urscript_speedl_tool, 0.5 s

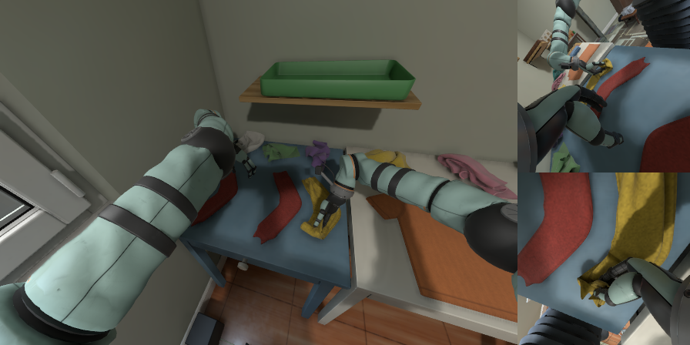R 140 489 273, -64 32 -70, 22 95 23, 0, tips 15 36 103, 19 49 105, 3 42 104. L -93 417 450, 1 100 0, -91 1 40, 53, tips 13 -7 105, 18 -72 105, 3 -72 105. Base. Head 17 29. Camera 1259, -5 68 73, 100 8 0

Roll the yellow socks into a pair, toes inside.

speedl(in_tool([0.000, -0.008, -0.008, -0.06, 0.00, 0.01]), a=5) # right
rq_move(179) # right
set_thumb([-0.001, -0.023, 0.004]) # right
set_index([0.000, 0.020, 0.002]) # right
set_middle([0.002, 0.029, 0.001]) # right
speedl(in_tool([0.000, 0.000, 0.000, 0.00, 0.00, 0.00]), a=5) # left
rq_move(88) # left
set_thumb([0.000, 0.000, 0.000]) # left
set_index([0.000, 0.000, 0.000]) # left
set_middle([0.000, 0.000, 0.000]) # left
set_base([0.000, 0.000, 0.000])
set_head([0.00, 0.00])
